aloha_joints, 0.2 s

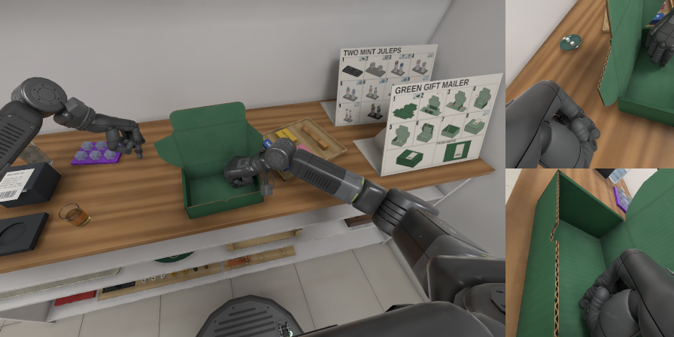R joints 45 32 -56 94 66 -52 -27, 489 -45 816, 14 11 -98, 36 92 15, 0, tips 21 44 80, 18 46 124, 6 43 75, -10 41 66, -22 39 60. L joints 70 41 -56 71 94 -80 -13, 546 214 958, -33 -16 -93, -71 69 13, 0, tips 21 -44 80, 17 -48 125, 6 -44 74, -10 -40 66, -22 -39 60. Torso joints 298. Base. Head -12 48. Camera 85 -15 1385, 63 -14 -77, -21 -98 1
[1.228, 0.717, -0.978, 1.246, 1.642, -1.389, -0.220, 0.00, 0.021, -0.044, 0.080, 0.017, -0.048, 0.125, 0.006, -0.044, 0.074, -0.010, -0.040, 0.066, -0.022, -0.039, 0.060, 0.790, 0.557, -0.981, 1.635, 1.150, -0.903, -0.463, 0.00, 0.021, 0.044, 0.080, 0.018, 0.046, 0.124, 0.006, 0.043, 0.075, -0.010, 0.041, 0.066, -0.022, 0.039, 0.060, 0.298, 0.000, 0.000, 0.000, -0.207, 0.839]

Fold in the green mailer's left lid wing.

[1.277, 0.597, -0.994, 1.098, 1.611, -1.390, -0.248, 0.00, 0.021, -0.044, 0.080, 0.017, -0.047, 0.125, 0.006, -0.044, 0.074, -0.010, -0.040, 0.066, -0.022, -0.038, 0.061, 0.783, 0.554, -0.989, 1.625, 1.142, -0.901, -0.465, 0.00, 0.021, 0.044, 0.081, 0.017, 0.053, 0.126, 0.006, 0.043, 0.075, -0.010, 0.040, 0.067, -0.022, 0.039, 0.060, 0.298, 0.000, 0.000, 0.000, -0.207, 0.839]
